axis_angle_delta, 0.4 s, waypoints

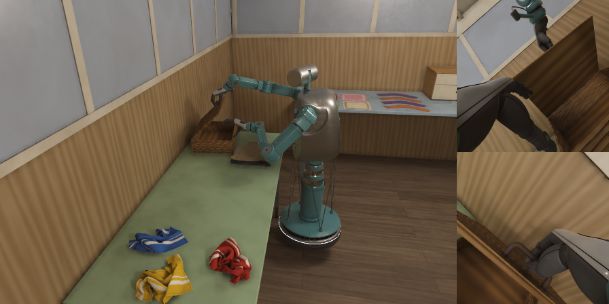R 725 -108 297, 15 2 -99, 98 12 15, 0, tips 14 45 122, 20 53 124, 4 52 123. L 593 71 182, 78 -10 -62, -62 7 -78, 96, tips 15 13 123, 21 -106 124, 4 -106 126. Base. Camera 113 2188 1040, 20 -88 -43, -98 -21 -3

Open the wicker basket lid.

right position: -0.1 0.0 0.1; rotation: -0.54 0.84 0.09 0.7; thumb: 0.3 1.2 -0.5; index: 0.0 -1.0 -0.4; middle: 0.0 0.0 0.0
left position: 2.1 -2.6 -0.5; rotation: -0.08 -0.99 -0.12 11.2; thumb: 0.0 0.0 0.1; index: 0.0 0.0 0.0; middle: 0.0 0.1 -0.1
base: 0.0 0.1 0.0
